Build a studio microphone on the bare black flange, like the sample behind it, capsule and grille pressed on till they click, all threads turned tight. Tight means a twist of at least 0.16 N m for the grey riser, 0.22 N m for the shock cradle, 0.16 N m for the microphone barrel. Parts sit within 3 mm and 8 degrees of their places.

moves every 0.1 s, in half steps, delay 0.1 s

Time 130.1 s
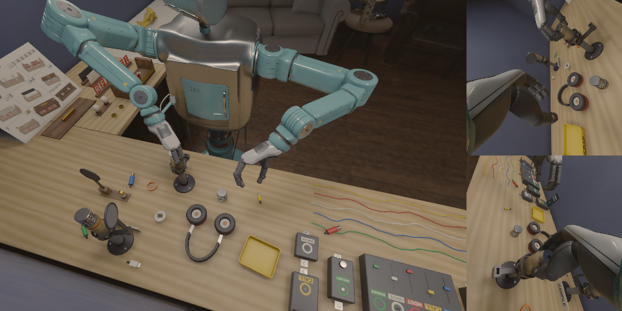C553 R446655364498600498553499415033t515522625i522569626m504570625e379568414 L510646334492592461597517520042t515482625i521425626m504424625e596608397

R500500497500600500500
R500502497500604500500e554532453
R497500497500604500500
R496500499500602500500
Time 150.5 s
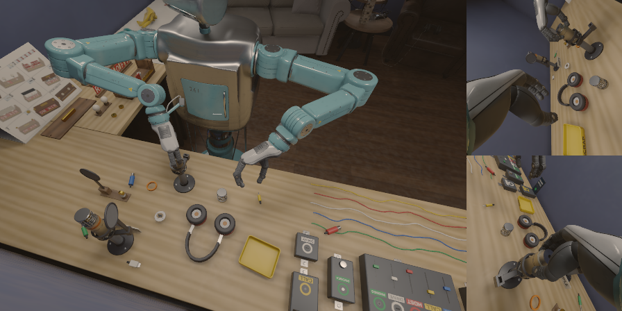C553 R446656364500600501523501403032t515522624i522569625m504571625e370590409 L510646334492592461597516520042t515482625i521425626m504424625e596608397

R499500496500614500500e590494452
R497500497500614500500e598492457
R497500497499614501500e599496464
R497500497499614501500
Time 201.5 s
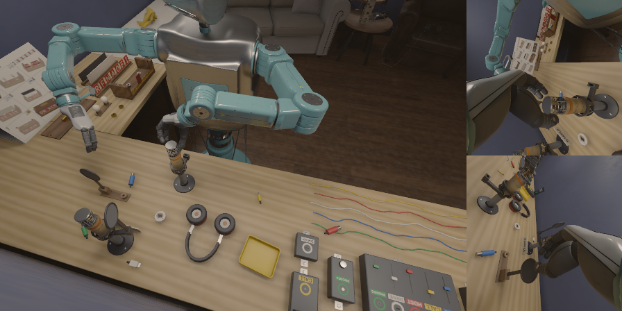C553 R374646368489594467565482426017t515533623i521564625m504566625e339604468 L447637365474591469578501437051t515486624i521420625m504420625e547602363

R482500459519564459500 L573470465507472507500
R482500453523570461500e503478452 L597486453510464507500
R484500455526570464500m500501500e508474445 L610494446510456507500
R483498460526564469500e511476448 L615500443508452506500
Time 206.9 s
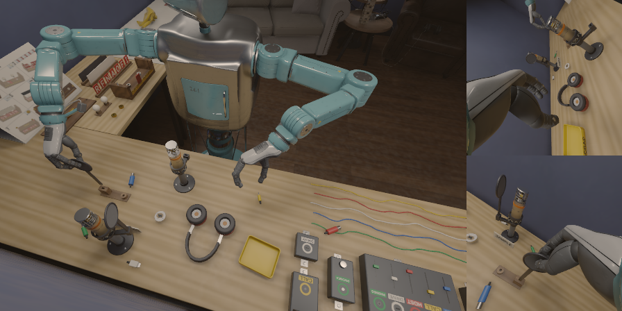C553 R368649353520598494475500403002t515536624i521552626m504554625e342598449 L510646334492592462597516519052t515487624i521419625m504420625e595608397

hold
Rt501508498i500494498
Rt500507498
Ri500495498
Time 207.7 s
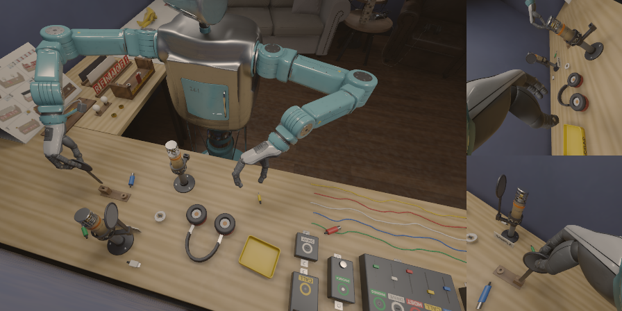C553 R368649353520598495475500403002t515537624i522553626m504555625e342598449 L510646334492592462597516519052t515487624i521419625m504420625e595608397

R522488512500502500500
R539480520e499488507
R558474530499502501500e501484510
R575470536497502500500e501482507
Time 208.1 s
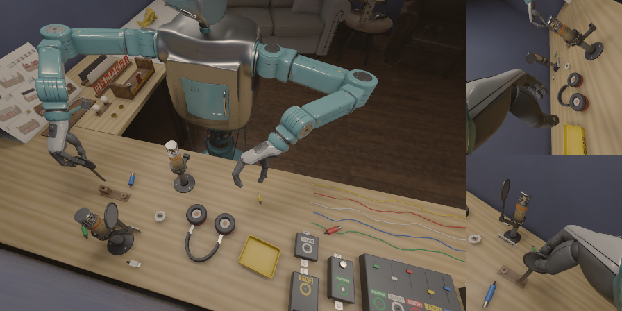C553 R373646355520598494474500403002t515537624i522553626m504555625e342597450 L510646334492592462597516519052t515487624i521419625m504420625e595608397

R586472542497504500500
R593470541499504501500
R594472536499504501500
R596472527497504500500
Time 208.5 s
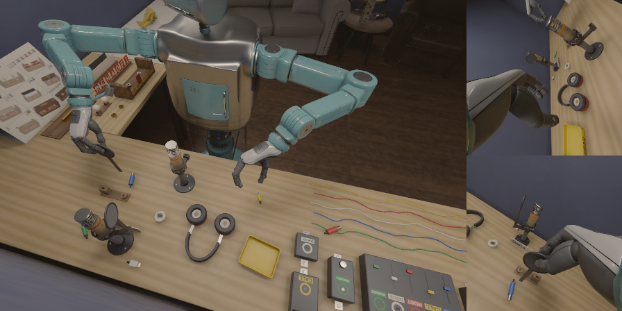C553 R390640363519598491472497404002t515537624i522553626m504555625e343593449 L510646334492592462597516519052t515487624i521419625m504420625e595608397

R597468520497504500500e530454448
R596468521497504500500
R592468528
R582472543499502501500
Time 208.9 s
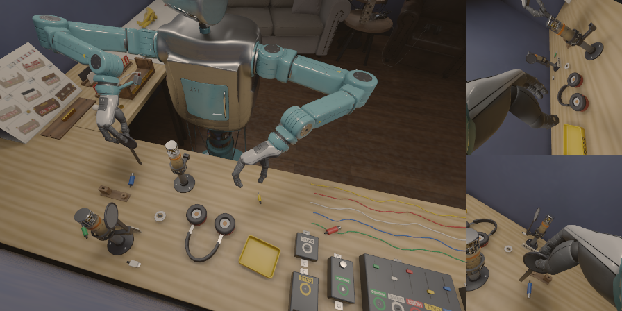C553 R411634368518598488469495405002t515537624i522553626m504555625e349585439 L510646334492592462597516519052t515487624i521419625m504420625e595608397

R576476555499504501500
R574484553
R574490542e554454458
R576498523e564458451
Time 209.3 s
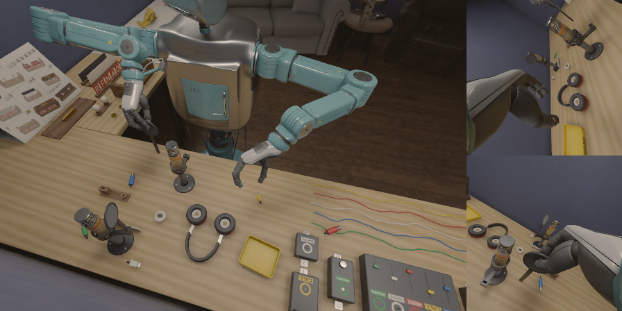C553 R427628378517598487467493406002t515537624i522553626m504555625e358576430 L510646334492592461597516519052t515487624i521419625m504420625e595608397

R578504505e573466446
R572512494
R561516491499500499500
R544522493
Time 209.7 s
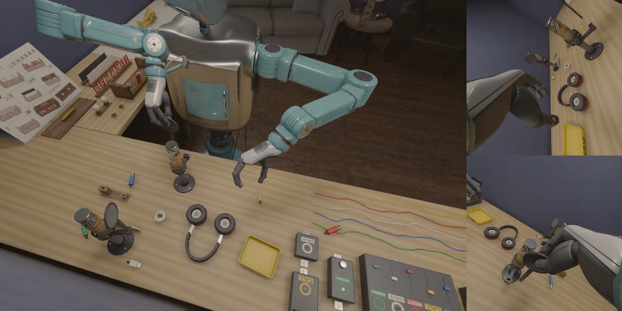C553 R443629381517598487467493406002t515537624i522553626m504555625e372568419 L510646334492592462597516519052t515487624i521419625m504420625e595608397

R527524496
R513520499
R503516500
hold
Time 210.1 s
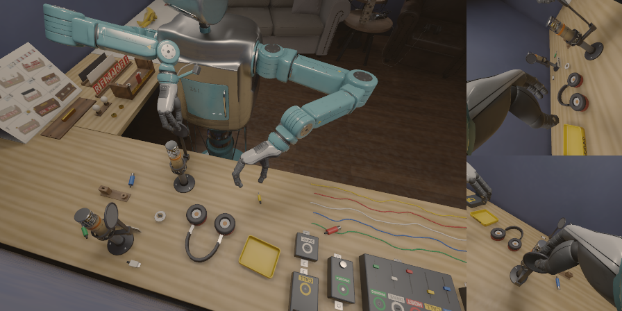C553 R450634380517598486466493406002t515537624i522553626m504555625e380569413 L510646334492592462597516519052t515487624i521419625m504420625e595608397

R500502500
hold
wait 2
R497500500
hold
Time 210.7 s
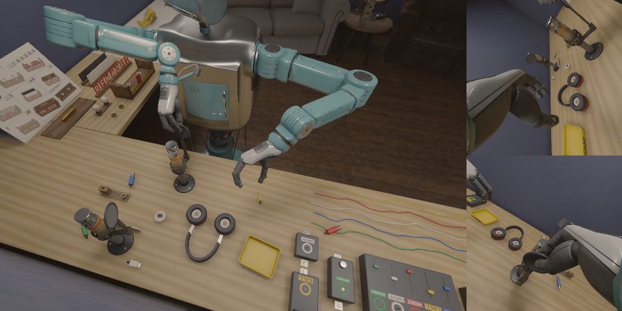C553 R450635380517598486467493406002t515537624i522553626m504555625e380570412 L510646334492592462597516519052t515487624i521419625m504420625e595608397

hold
hold
R501500501
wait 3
R500506500
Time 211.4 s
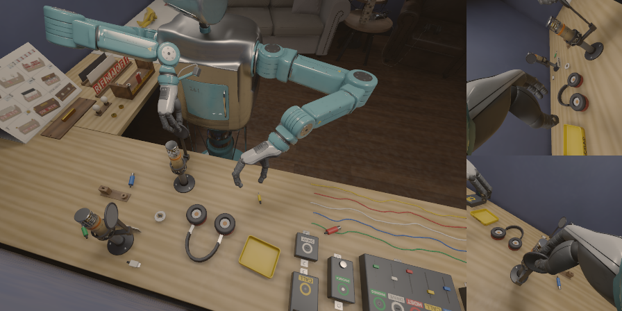C553 R450635380517598486467493406002t515537624i522553626m504555625e380570412 L510646334492592462597516519052t515487624i521419625m504420625e595608397

R500512500
R500510500
hold
hold
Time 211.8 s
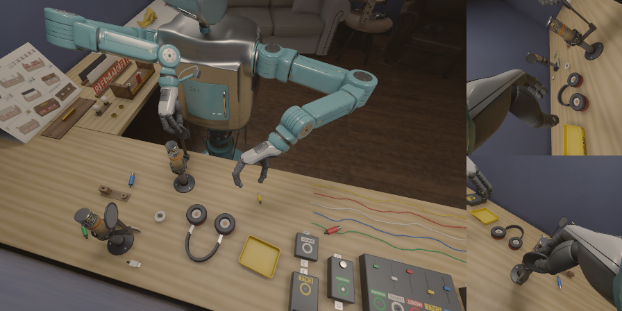C553 R450636380518597486467493406002t515537624i522553626m504555625e380571412 L510646334492592462597516519052t515487624i521419625m504420625e595608397

R500508500
R500516500
R500520503
R501518501
R500510500
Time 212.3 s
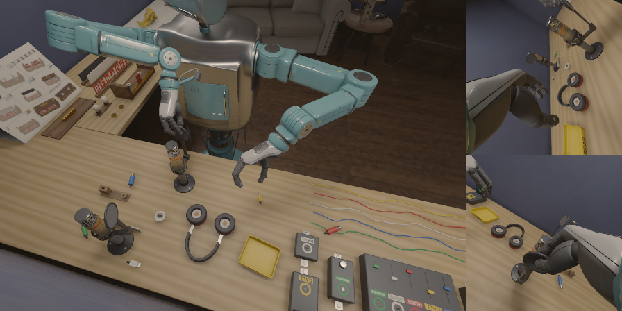C553 R450639380517598486467493406002t515537624i522553626m504555625e380572410 L510646334492592462597516519052t515487624i521419625m504420625e595608397

R500504500
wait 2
Rt500504499i500498499m500499499
Rt500499500i500500501m500499500
Ri500501500m500501500
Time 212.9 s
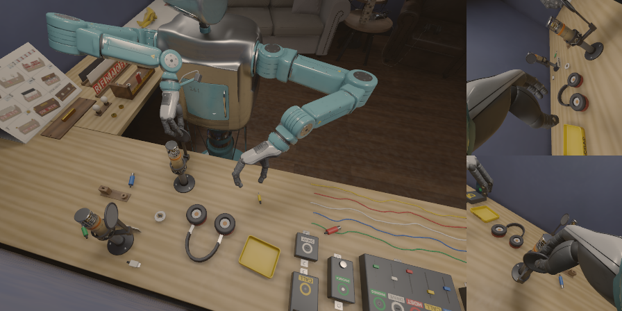C553 R450641380517598486467493406003t515536624i522554626m504555625e381573410 L510646334492592462597516519052t515487624i521419625m504420625e595608397

Rt500498500i500501500m500502500
Rt500498500i500502500m500503500
Rt500497500i500503500m500503500
Rt500493500i500511499m500508500
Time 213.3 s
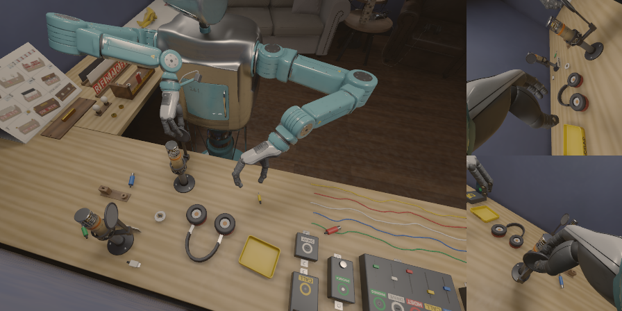C553 R450641380517598486467493406007t515534625i522555626m504557625e381573410 L510646334492592462597516519052t515487624i521419625m504420625e595608397

Rt500495500i499509499
Rt500498500
hold
hold
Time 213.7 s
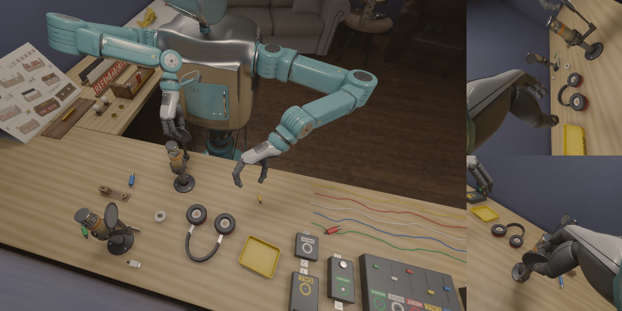C553 R450641380517598486467493406020t515529625i521565625m504564625e381573410 L510646334492592462597516519052t515487624i521419625m504420625e595608397

hold
Ri500499500
hold
hold
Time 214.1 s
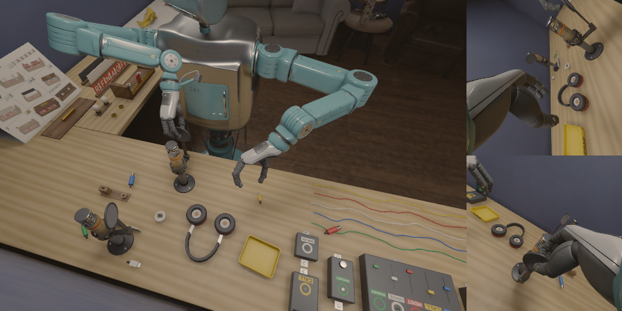C553 R450641380517598486467493406020t515529625i521564625m504565625e381573410 L510646334492592462597516519052t515487624i521419625m504420625e595608397

hold
R499500499t500502500i500499500m500498500
R499500496t500506500i500495500m500495500
hold
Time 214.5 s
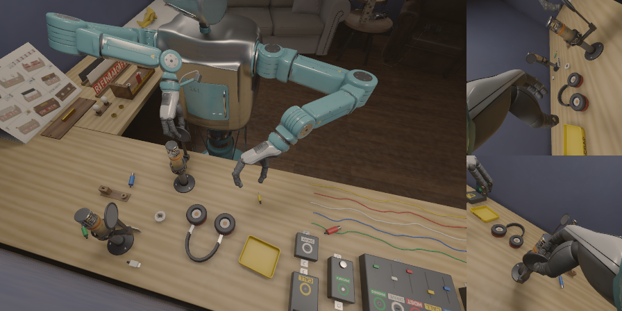C553 R450641380517598486467493406018t515530625i521563625m504564625e381573410 L510646334492592462597516519052t515487624i521419625m504420625e595608397

Rt500505500i500495500m500495500
Rt500505500i500495500m500495500
Rt500505500i500495500m500495500
Rt500505500i500495500m500495500
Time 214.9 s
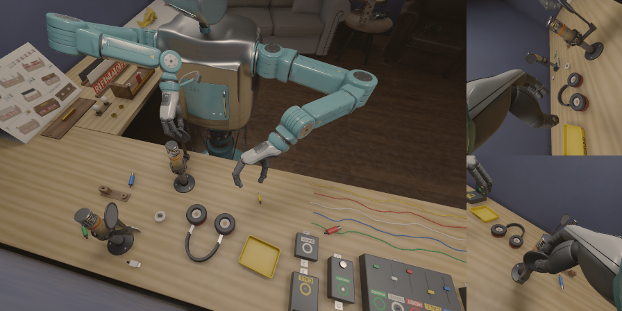C553 R450641380517598486467493406005t515537625i521557626m504557625e380573410 L510646334492592462597516519052t515487624i521419625m504420625e595608397

Rt500502500i500499500m500499500
Rt500503499i500499499
Rt500501499i500500499
Rt500499500i500501500m500501500
